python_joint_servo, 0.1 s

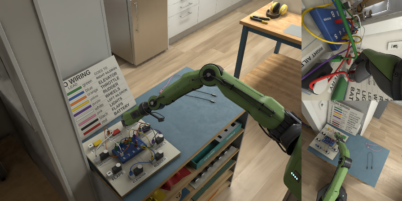R joints -50 119 71 -4 81, 561 -655 930, 20 -64 -74, 96 27 2, 0, tips 11 39 124, 18 60 127, 7 45 63, -10 43 55. Torso joints 618. Base. Camera 764 336 1941, -24 -71 -66, -93 36 -4
arm.servo_j([-0.871, 2.074, 1.244, -0.077, 1.415])
arm.gripper.move(0.000)
arm.move_thumb(0.011, 0.039, 0.124)
arm.move_index(0.018, 0.060, 0.127)
arm.move_middle(0.007, 0.045, 0.063)
arm.move_ring(-0.010, 0.043, 0.055)
torso.move(0.618)
base.move(0.000, 0.000, 0.000)

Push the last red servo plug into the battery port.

arm.servo_j([-0.870, 2.070, 1.249, -0.080, 1.413])
arm.move_thumb(0.015, 0.048, 0.121)
arm.move_index(0.018, 0.045, 0.122)
base.move(0.000, 0.000, 0.001)
